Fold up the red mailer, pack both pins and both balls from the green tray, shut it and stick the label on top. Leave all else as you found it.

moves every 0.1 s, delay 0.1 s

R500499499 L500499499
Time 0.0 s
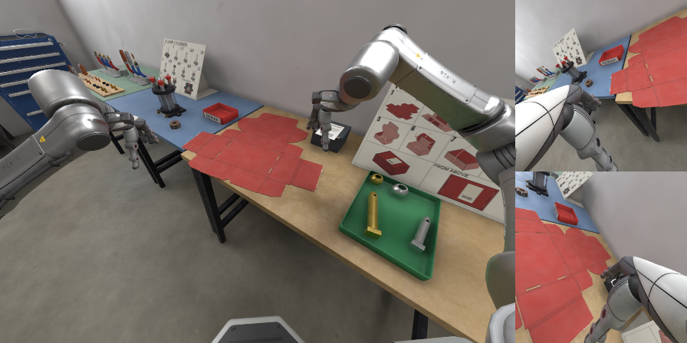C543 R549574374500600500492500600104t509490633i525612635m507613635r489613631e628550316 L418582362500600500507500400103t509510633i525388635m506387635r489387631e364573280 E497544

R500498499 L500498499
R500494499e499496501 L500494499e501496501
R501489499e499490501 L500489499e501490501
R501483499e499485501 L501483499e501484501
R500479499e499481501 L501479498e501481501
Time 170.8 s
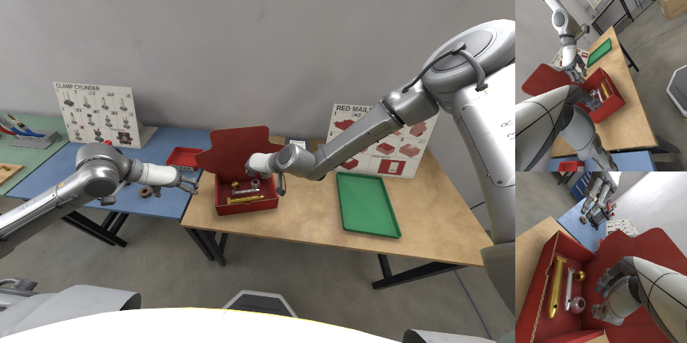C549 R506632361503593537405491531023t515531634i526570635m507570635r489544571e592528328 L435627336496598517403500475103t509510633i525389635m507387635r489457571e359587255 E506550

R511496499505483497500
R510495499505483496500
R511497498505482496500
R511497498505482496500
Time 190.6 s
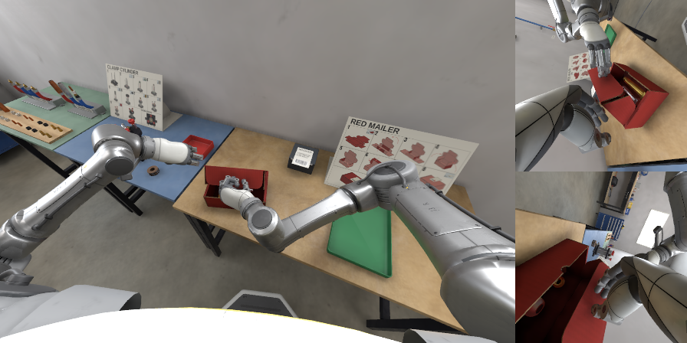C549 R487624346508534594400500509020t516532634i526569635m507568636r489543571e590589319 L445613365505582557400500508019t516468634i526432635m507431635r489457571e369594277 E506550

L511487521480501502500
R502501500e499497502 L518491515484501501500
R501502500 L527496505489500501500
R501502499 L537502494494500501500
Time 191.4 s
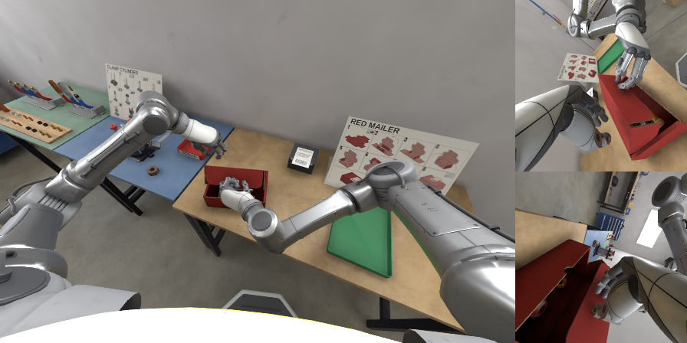C549 R487625346508534594400500509019t516532634i525567635m507568636r489543571e589589319 L468613367502595531400500509019t516468634i526432635m507431635r489457571e384594302 E506550

R501504499i501502501 L532511483
R500506498 L519513483
R500510496 L507514483
R500508497i500502500 L501512486i500497501
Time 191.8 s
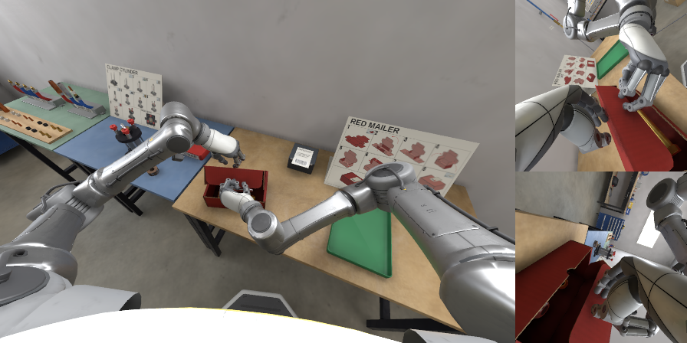C549 R486628345508535593400500509019t516532634i526568636m507568636r489543571e588592318 L480618361503595531400500509018t516468634i525435634m507431635r489457571e388600302 E506550

R501503498i500502500 L500506492i501495501
Li501494502
Ri499500500m500502501 Li502494502
Ri500499500 Li502493502
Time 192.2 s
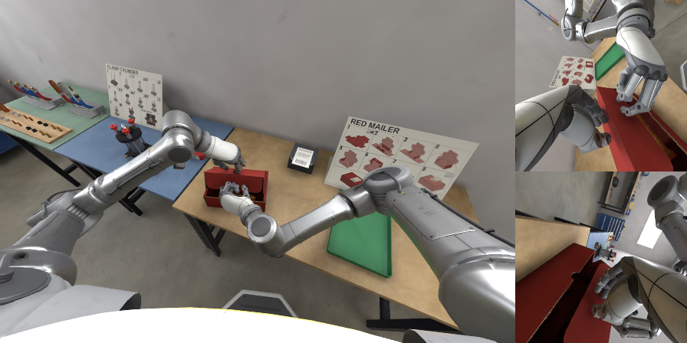C549 R486629344508534594400500509019t516533634i526570636m507567635r489543571e589592318 L480620358503595531400500509018t516468634i524435634m507431635r489457571e388601300 E506550

R501504499m500502501 L500505495i502492502
R500511495 L499511489i502491502e500509490
R500516493m500503501 L499516487i502491502
R500517492e496510495 L499517487i503491502
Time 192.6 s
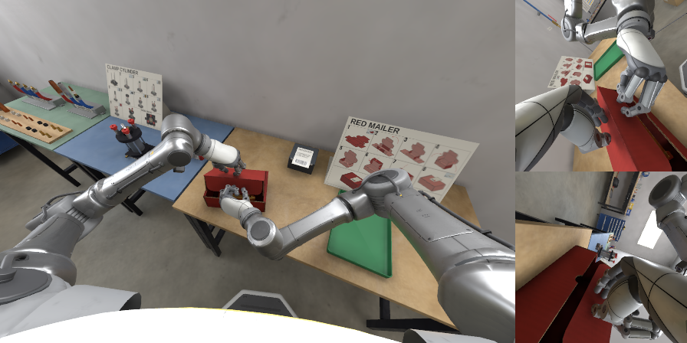C549 R486634342508534594400500509019t516533634i526569636m507567634r489543571e588596316 L479623356503595531400500509018t516468634i525434635m507431635r489457571e387604297 E506550

R500515490m499504502e496510495 L500517489i503491502
R500510488e496509495 L500516491i503491502
R502503484e498508495 L500514493
R506496478e501506495 L500513494
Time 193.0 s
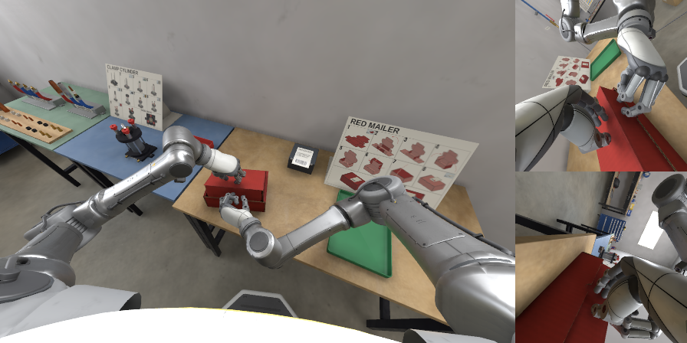C549 R486638337509534594400500509021t516533634i526569636m506571636r489543571e586600314 L479629352503595531400500509021t516468634i527428636m507431635r489457571e387607293 E506550

R514492472m501499499e508505493 L500512495i500496501
R525490470m501498499e518504491 L500514494i500497501
R531490475500502503500e525503489 L501516495i499498501
R530490485500504507500e527502488 L501516496i499500500
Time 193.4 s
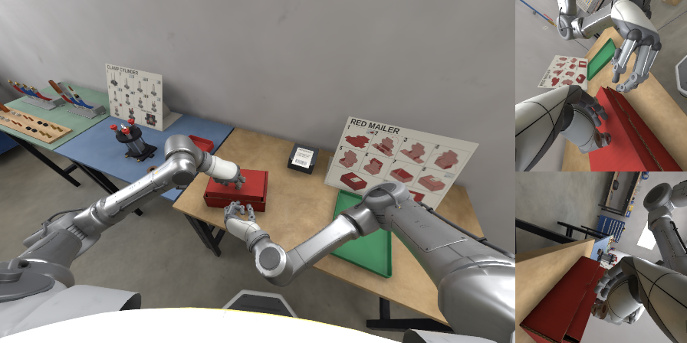C549 R495635326508535593400498510020t516533634i526569636m507569635r489543571e593601310 L479635351503595531400500509022t516468634i527427637m507431635r489457571e387609289 E506550

R526489496499505511500e527499488 L500516498i499501500
R524489503499506514500e527499487 L500517498
R521489506499507514500e524499488 L500512499i500502499
R517492506499506512500 Li500503499
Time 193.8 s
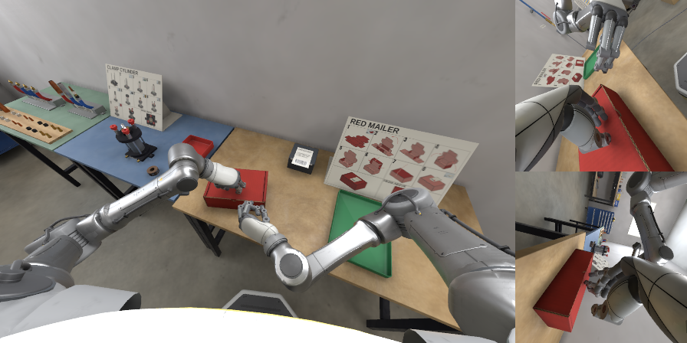C549 R504631327509539592403481518020t516533634i526569636m507569635r489543571e604601305 L479641350503595531400501509021t516468634i525428636m507431635r489457571e387612287 E506550

R515493507499505511500 L499503499i501503499
R515494507499505511500 L499503499i501504499
R517493508499506512500 L499494499
R521494511499507515500e521496487 L499480498i500505499
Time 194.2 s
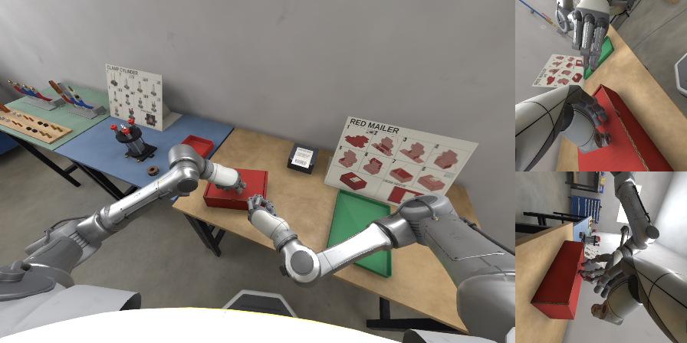C549 R511628330510543590410466526020t516533634i526569636m507569635r489543571e611601301 L479641350503595531400500509020t516468634i526431635m507431635r489457571e387612287 E506550

R524494514499508517500e523495486 L496474503499500501500i500502500
R526496515499508518500e523495485 L491479510496500501500i499500500
R526499517499508518500e521495485 L487487518494500500500
R526501520499508518500 L483492522493500500500
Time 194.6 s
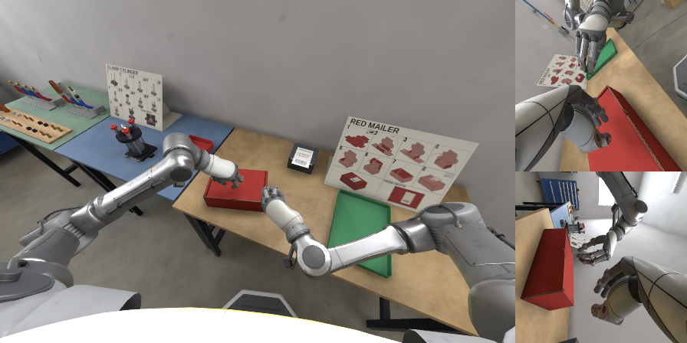C549 R521627337508547588424446537020t516533634i526569636m507569635r489543571e621599295 L475633354503596526400500509019t516468634i525432635m507431635r489457571e385606292 E506550

R526503522499508518500 L481496524492500500500
R526506524499508517500 L481497524492500501500
R527508526499508517500e512497490 L481496524492500501500
R527511527498508518500e509498492 L481496524492500501500
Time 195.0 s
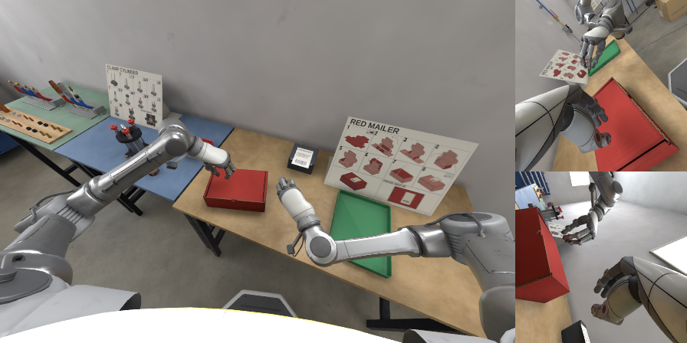C549 R532630347506552585445430546020t516533634i526569636m507569635r489543571e627598289 L467632364502599515400501509020t516468634i525432635m507431635r489457571e384599299 E506550

R527513529498508518500e507500492 L481497524492500500500
R527515530498508518500e504502493 L481496524492500500500
R527517531499508518500e502503494 L483496521493500501500
R528518533499508518500e499505496 L486497517495500501500
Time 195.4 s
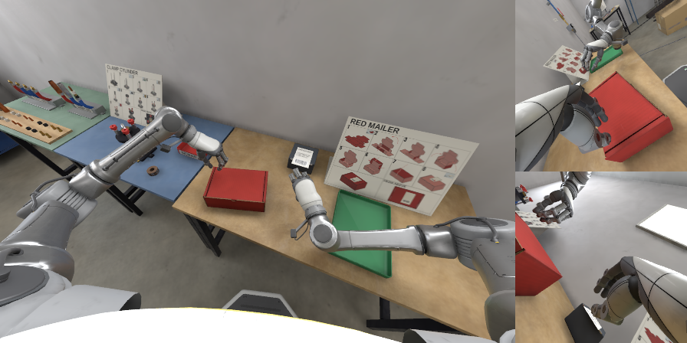C549 R543637360501555583471420553020t516533634i526569636m507569635r489543571e629598285 L459630373502600503400502510020t516468634i525432635m507431635r489457571e386593305 E506550

R528519534498508517500e497506498 L491498510497500501500
R528520534498508517500e495507500 L496499504
R521515525499506513500
R510506511500503507500 L500499499500500500500
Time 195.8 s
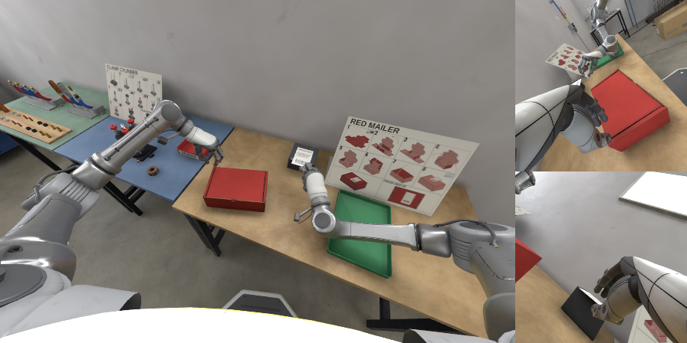C549 R553644374496557582496418557020t516533634i526569636m507569635r489543571e628601284 L457630376502600500400502510020t516468634i525432635m507431635r489457571e387592307 E506550

hold
hold
hold
hold
hold
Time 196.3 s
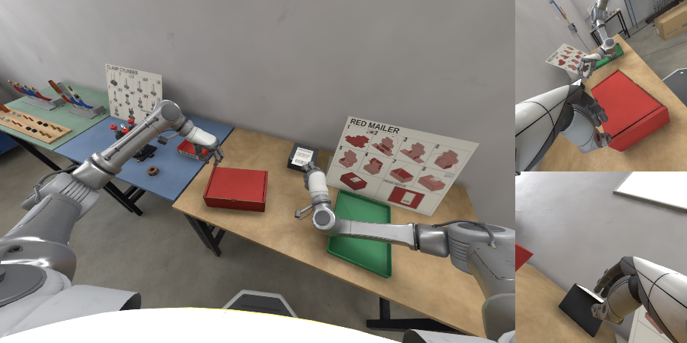C549 R554645374496557582498418557020t516533634i526569636m507569635r489543571e628601284 L457630376502600500400502510020t516468634i525432635m507431635r489457571e387592307 E506550

L500498498
hold
hold
hold
R501500510t500498500i500502500m500502500
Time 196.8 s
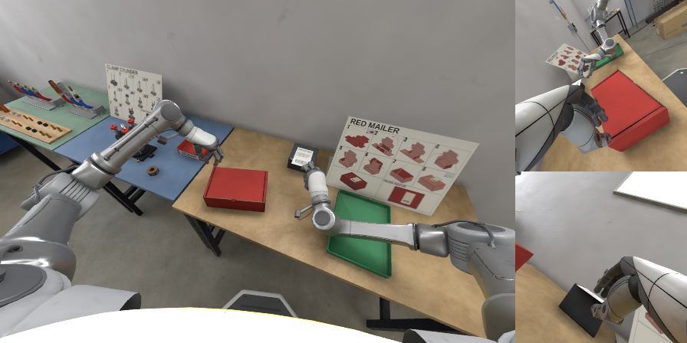C549 R554645374496557582497418557020t516533634i526569636m507569635r489543571e628601284 L457630376502600500400502510020t516468634i525432635m507431635r489457571e387592307 E506550

R502501520500499500500t499495500i500505500m500505500
R503501524
R504501521e495494512
R503500516500499500500
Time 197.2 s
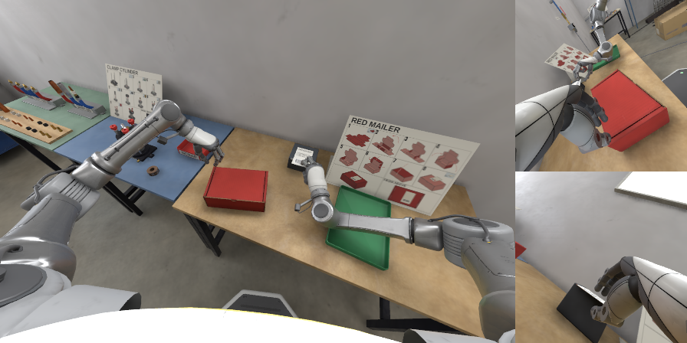C549 R554645383495557582497418557029t515528634i526573636m507574635r489543571e626600288 L457630376502600500400502510020t516468634i525432635m507431635r489457571e387592307 E506550

R501499512
R501499506
R500499502
hold
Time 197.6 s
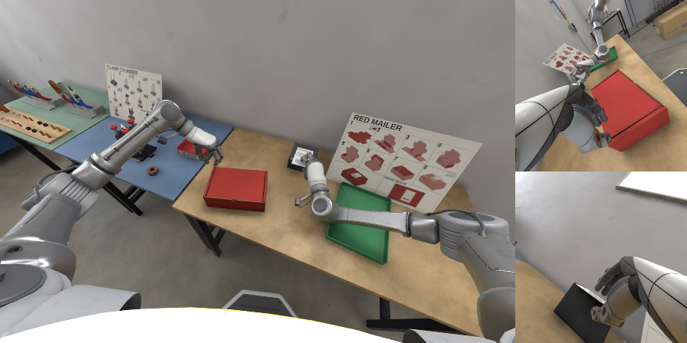C549 R554646387494557582496418557029t515528634i526574636m507574635r489543571e625599290 L457630376502600500400502510020t516468634i525432635m507431635r489457571e387592307 E506550

hold
hold
hold
R501498498
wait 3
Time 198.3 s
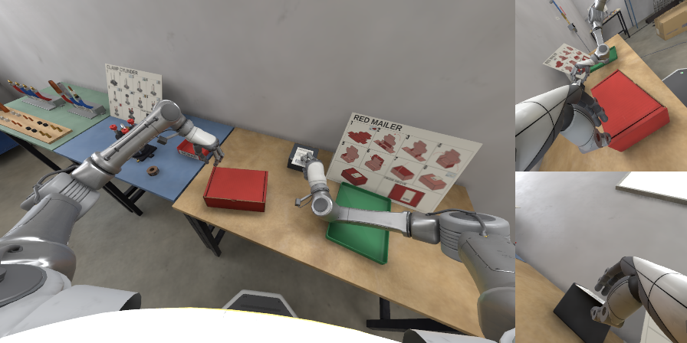C549 R555645387495557582496418557029t515528634i526574636m507574635r489543571e625599290 L457630376502600500400502510020t516468634i525432635m507431635r489457571e387592307 E506550

Rt501504500i500495500m500496500
Rt501505500i500494500m500495500
Rt501505500i500494500m500495500
Rt501504500i500494500m500495500
Rt501503500i500494500m500495500
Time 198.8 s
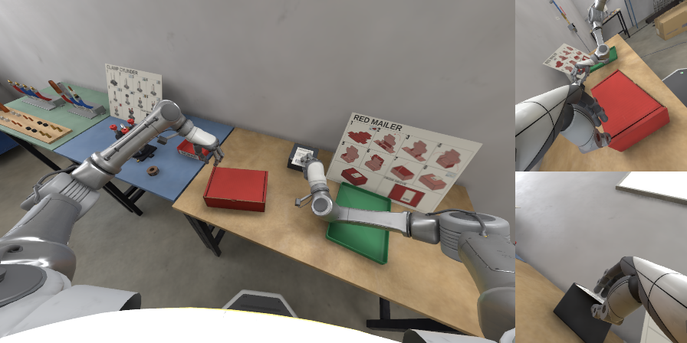C549 R555645387495557582496418557018t516533634i526567636m507568635r489543571e625599290 L457630376502600500400502510020t516468634i525432635m507431635r489457571e387592307 E506550

Rt501503500i500494500m500495500
Rt501503501i499493500m500495500
Rt501504500i499493499m500495500
Rt501504500i500493499m500495500
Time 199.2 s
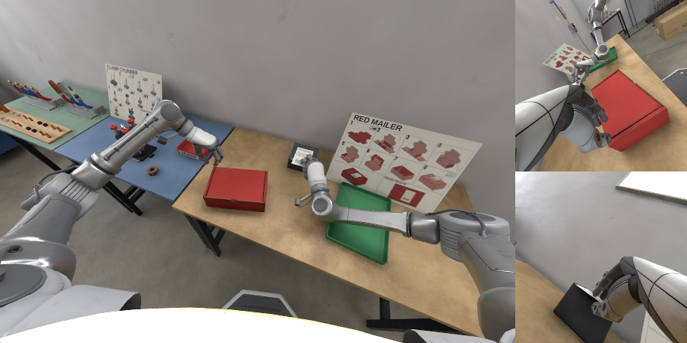C549 R555645387495557582496418557008t516537635i526559636m507562635r489543571e625599290 L457630376502600500400502510020t516468634i525432635m507431635r489457571e387592307 E506550

Rt501506500i500498500m500495500
Rm500494500
Rt500504499i499496499m499498499
R500500499t501509496i498493497m499496497r500500497
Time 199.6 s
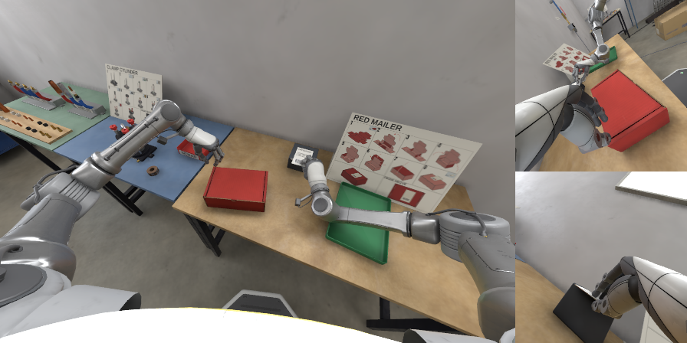C549 R555645387495557582496418557003t517539635i526559636m507559637r489543571e625599290 L457630376502600500400502510020t516468634i525432635m507431635r489457571e387592307 E506550

Rt501513494i498490496m499493495
Rt501513495r500500497
Rt500510497m499492496r500500497
Rt500509497r500500497
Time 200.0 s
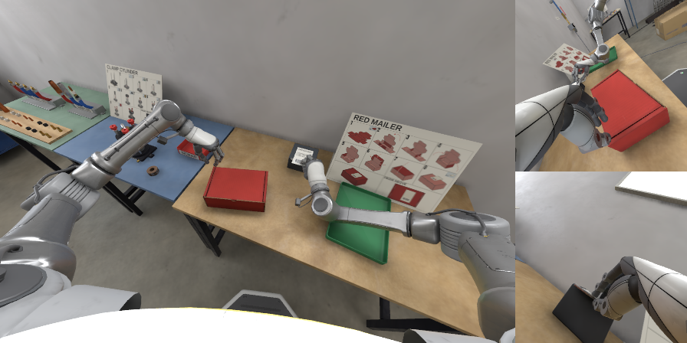C549 R555645387494557582497418556000t517542633i527557636m507559635r489544568e625599290 L457630376502600500400502510020t516468634i525432635m507431635r489457571e387592307 E506550

Rt500509497r500500497
Rt500510497r500501497
R500497498t500510497r500501497 Lt499504500i500496500m500496500
R500489497t500510497r500501497 Lt499507500i500493500m500493500
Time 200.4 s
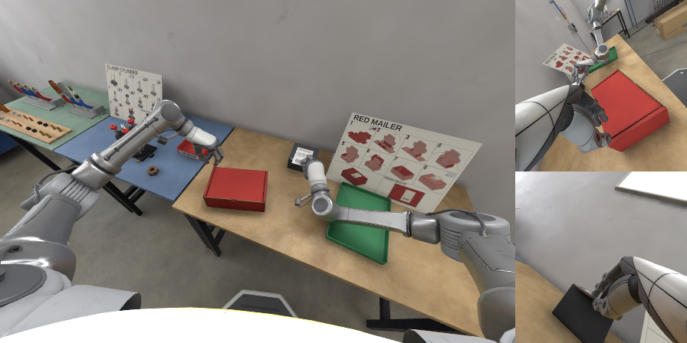C549 R555644387495557582497418557000t517542633i527557636m506558635r489544564e625599290 L457630376502600500400502510021t515468634i525431635m507431635r489457571e387592307 E506550

R499478494t500509497i497491496r500501497 Lt499506500
R499466490t500510496i497490496m500496498e513484499
R497459486t499510497i498493498r500501498e513482500
R492458484500499500500t499510496i499495498m500498499r500501499e511484500
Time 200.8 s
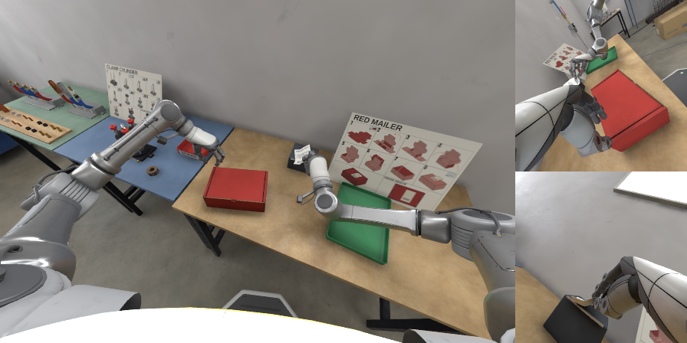C549 R554632383495557582496418557000t517543633i525553635m506555633r489545561e630593289 L457630376502600500400502510033t515474634i525425635m507424635r489457571e387592307 E506550

R484462481500498500500t499510497e506489501
R478463477500498500500t499510497m500498500r500501500e502493503
R468472477500497500500t499510497e494500508
R458485481501495500500t498509496i498494498e483509514 L500499498
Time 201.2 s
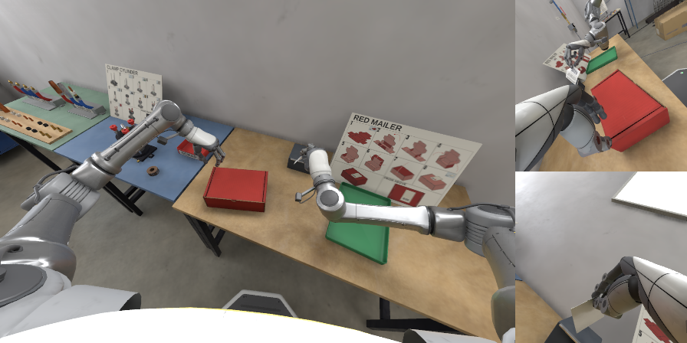C549 R545618375492558581494419558000t517544634i526554635m506555634r489547560e631590290 L457630376502600500400502510033t515474634i525425635m507424635r489457571e387592307 E506550

R452495485501494500500t498509496e475515517
R450498487500494500500t497505498i498496499m501500500e471516518
R450498487500494500500t497505498e469515518
R450497487500494500500t497506498e467515517
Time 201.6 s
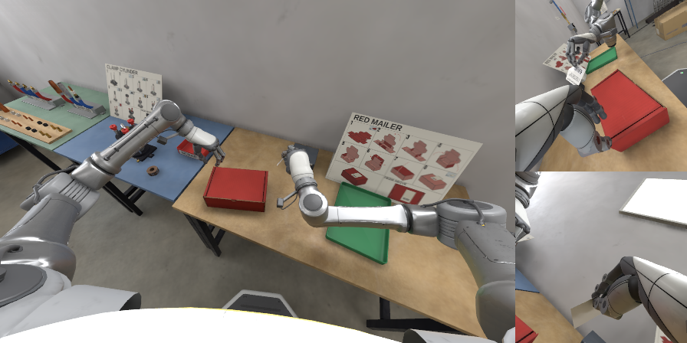C549 R524617369485558580489418557000t517543633i525554635m507555634r489547560e620596297 L457630375502600500400502510033t515474634i525425635m507424635r489457571e387592307 E506550

R451497487500494500500t497506498e466514516
R451497486500494500500t497507498e465512515
R451498486500494500500t497507498e464511515
R451498487500494501500t497507498m499499500e463510514
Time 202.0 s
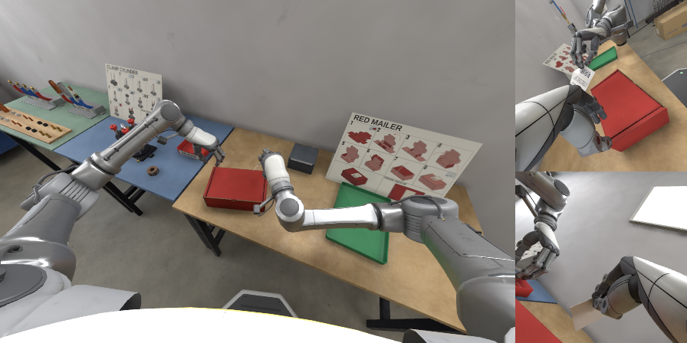C549 R503616363479558579485418556000t517543634i525554635m507556634r489547560e605602303 L457630375502600500400502510033t515474634i525425635m507424635r489457571e387592307 E506550

R451498487500494501500t497507498i499495499e462509513 L501499498
R451497487500494500500t496507497e462507511
R462497488500495500500t496508497i499494498m500498499e470505508
R482498493t496508497
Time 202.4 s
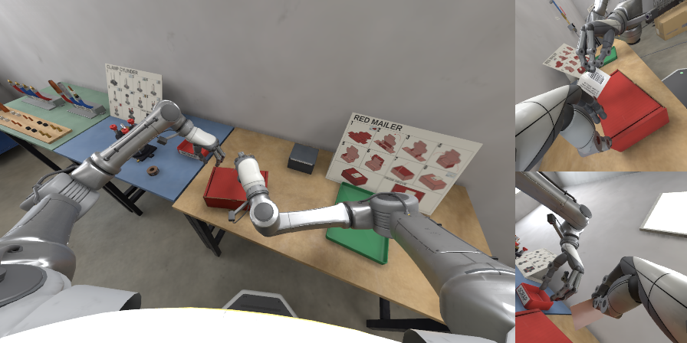C549 R484615358473557577481418554000t517543634i525553635m506556635r489547560e590606308 L457630375502600500400502510033t515474634i525425635m507424635r489457571e387592307 E506550

Rt496509497m500497499
Rt496507497i499496498m500498499
Rt496507497
R500499499t496508498m500499500
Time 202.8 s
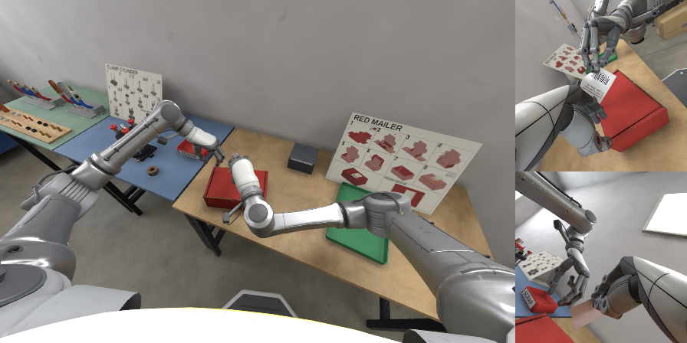C549 R483615358472558577481418554000t517543633i526553635m507555634r489547560e589606308 L457630375502600500400502510033t515474634i525425635m507424635r489457571e387592307 E506550

R499501499t496507498
R495508499t496507498
R492517499t496507497m500498499
R493520497t496507498 L504500497
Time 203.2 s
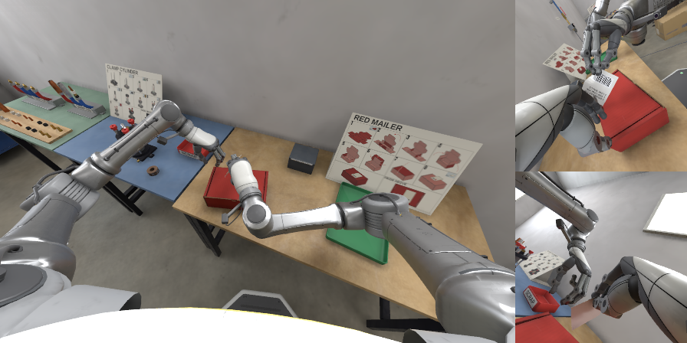C549 R480619358472558577481418554000t517543634i526554635m507556635r489547560e587608307 L457630375502600500400502510033t515474634i525425635m507424635r489457571e387592307 E506550

R498519494t496507498e495507495 L507502494
R504518491t496507497e501505495 L510504491
R508516489t496508497e505506493 L514506489
R509515488t496507497e506507492 L523506490
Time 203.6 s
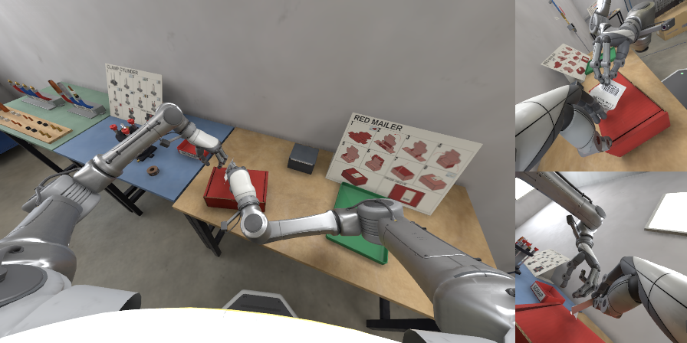C549 R481627355472557577481418554000t517543633i526553635m507555635r489547560e587611304 L461632373502600500400502510033t515474634i525425635m507424635r489457571e388594306 E506550

R507515489t496507498e504506492 L532505492
R506515490t496507498e502506493 L537504495
R505514491t496508497e502505494 L537505495
R504514492t496509497i498494498 L535508495
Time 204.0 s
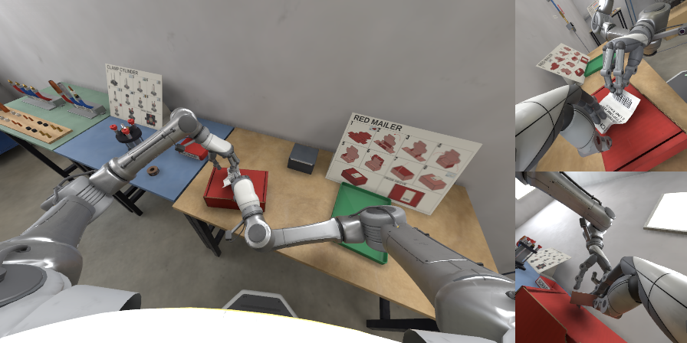C549 R483633351472557577481418554000t517542634i526555635m507555635r489547560e589614301 L474634371502600500400502510032t515474634i525425635m507425635r489457571e395598310 E506550

R503512494t496510497 L531509495
R502507496t500507498m500496498 L520511497
R501502498t500508497 L509511498
Rt500508497 L504512498
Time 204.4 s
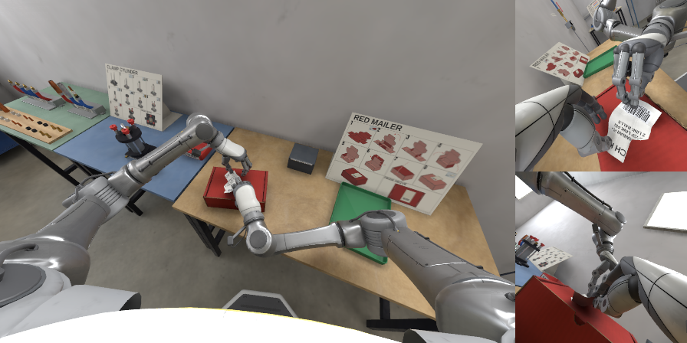C549 R484637350472557577481418554000t517543634i526554635m507554634r489547560e589615299 L483639370502600500400502510032t515474634i525425635m507425635r489457571e400601311 E506550

Rt500508497 L502512498
Rt500509497i498494498m499498499 L501509498t500502500
Rt501511496i498493497
Rt501513496i497492497m499498499
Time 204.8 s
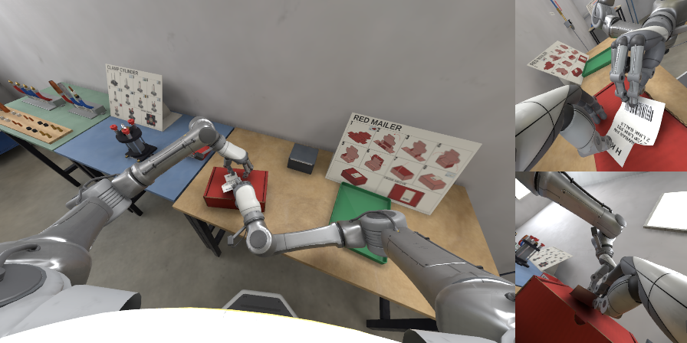C549 R484637350472557577481418554000t517542634i526554636m507553634r489547560e589615300 L484641370501600500400501510032t515473634i525425635m507425635r489457571e401602311 E506550

Rt501514495i497491497m500497499
Rt501514495 L500503499t500502501
Rt501513495 L498496500
R500498499t501513495 L494488500t499503501
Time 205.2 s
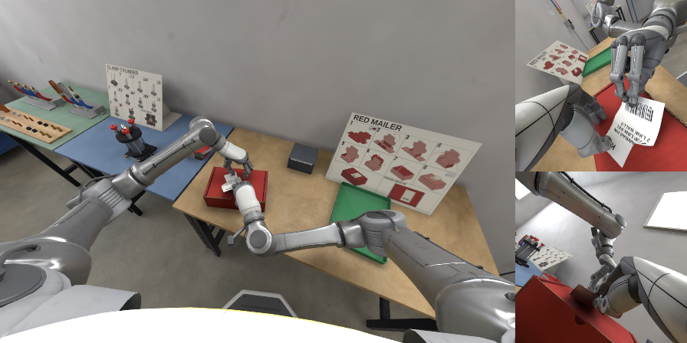C549 R484637350472558577481418554000t517543634i526554636m507553634r489547560e589615299 L484641370501600500400501510032t515474634i525425635m507425635r489457571e401602311 E506550

R499495501t501513495 L483484501
R498490502t500507498i498494498m500499500 L472485501t500501500
R497487503t500507498 L466486502t500499500
R496487504t500507498 L465488503
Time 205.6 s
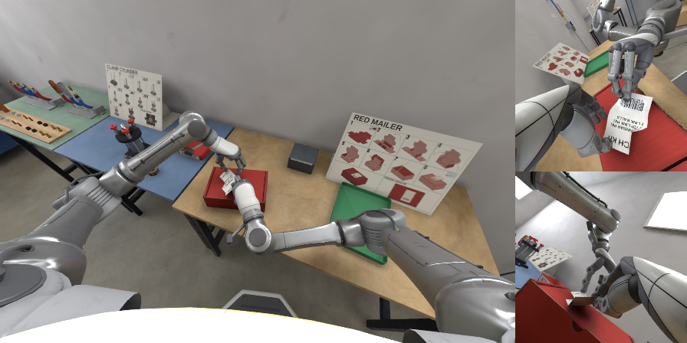C549 R483634351472558577481418554000t517543634i525553635m507553635r489547560e589614300 L474635370502600500400502510034t514476634i525425635m507425635r489457571e394598309 E506550

R496487506t500509497i499495498m499498499e495493508 L466490503
R496485507t500509497e495492510 L468491503t500499500
R495485508t500509497e494493509 L474492502
R495486509t500510496m500498498e494494508 L479493502
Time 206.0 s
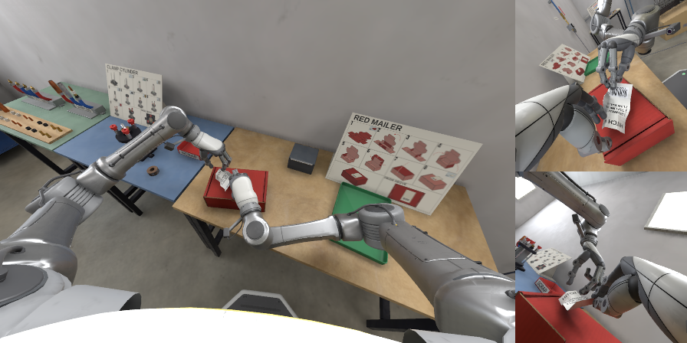C549 R481628354472558577481418554000t517543634i525552635m506553635r489547560e587612303 L460631372502600500400502509033t514474634i525425635m507425635r489457571e387594306 E506550

R495487510t499510497e494493508 L482494501
R496488509t499510497e495493507 L486495500
R498491506t499510497m500498499 L492497500
R500496501t499510496
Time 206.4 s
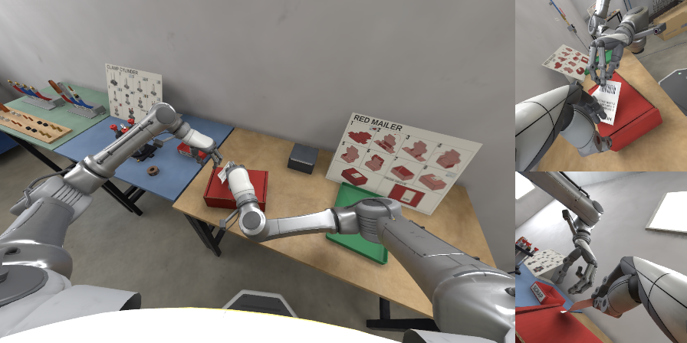C549 R479624358472558577481418554000t517543634i525552635m506553634r489547560e585610306 L454630372502600500400502510033t514474634i525425635m507425635r489457571e384592304 E506550

Rt499511496
Rt499511496
Rt499511496
Rt499511496
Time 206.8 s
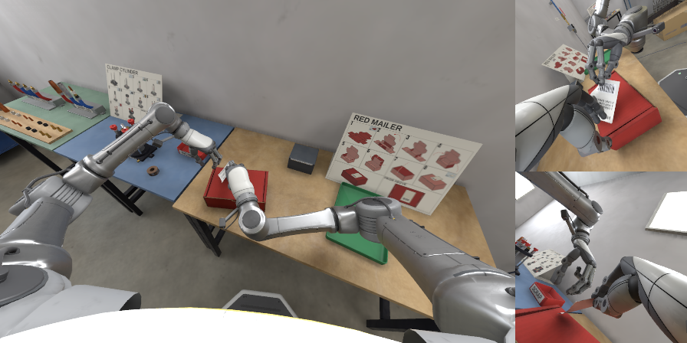C549 R479624358472558577481418554000t517543634i525552635m507553634r489547560e585610306 L454630372502600500400502510033t514474634i525425635m507425635r489457571e384592304 E506550

R501499499501504501500t499512496m500497499
R501498498503510503500t499512496
R501497497504514505500t499513495i498495498
R501497497504516505500t499512495e472517490
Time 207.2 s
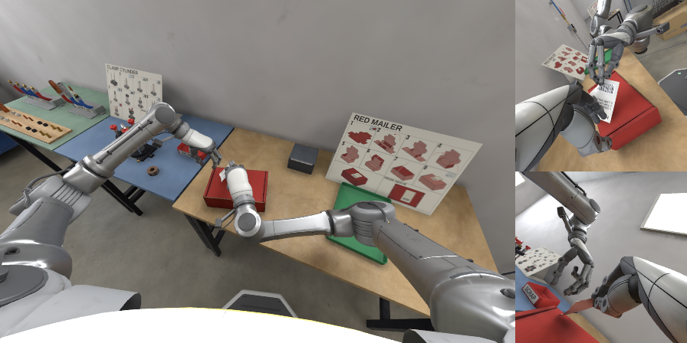C549 R479624358479554581490416553000t517544634i525552635m507553634r489547560e580614303 L454630372502600500400502510033t514474634i525425635m507425635r489457571e384592304 E506550

R501497498503516505500t499512495
R501498498504516505500t499512495
R501498498504517505500t499512495i499495498
R501497498504517505500t499512496
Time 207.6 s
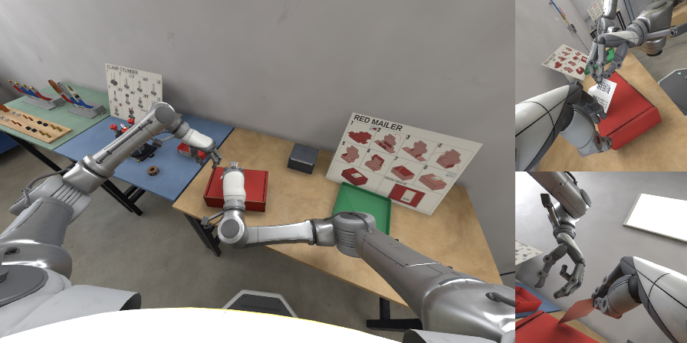C549 R480622358495549587509413549000t517543633i525552635m507553634r489547560e568620298 L454630372502600500400502510033t514474634i525425635m507425635r489457571e384591304 E506550

R501497498504516506500t498512496e468506492
R501497498504516506500t498513496i499496499
R501497498503513504500t498513496e474507488
Rt498512496
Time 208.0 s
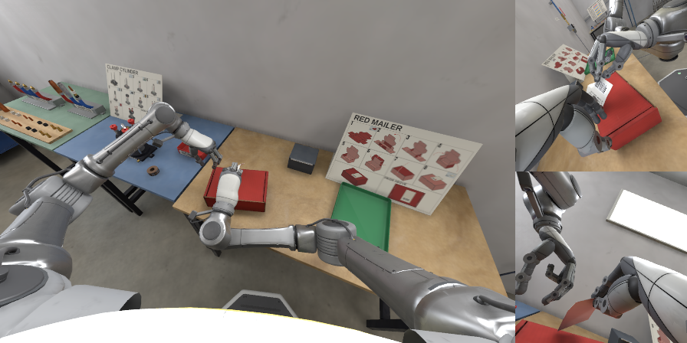C549 R481622358511545589525413541000t518544634i526553635m507553634r489547560e556623294 L454630372502600500400502510033t514474634i525425635m507425635r489457571e385591304 E506550

Rt498511496i497494498
Rt498511496
Rt498511496
Rt498511496i498493497
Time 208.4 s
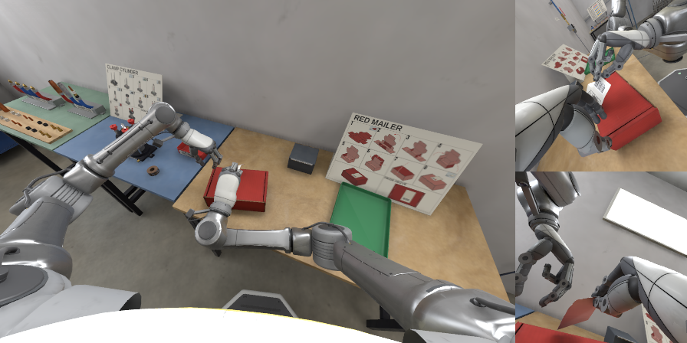C549 R481621358512545589526413541000t518545634i525554636m507553634r489547560e555624293 L454630373502600500400502510033t514474634i525425635m507425635r489457571e385592304 E506550

R500500498t498511495
R502504494500501500500t498511495e498507490 L501499498
R505510490500502500500t498512495i499495498e499513482 L504499498
R507513488t498512496e501512483 L513501497
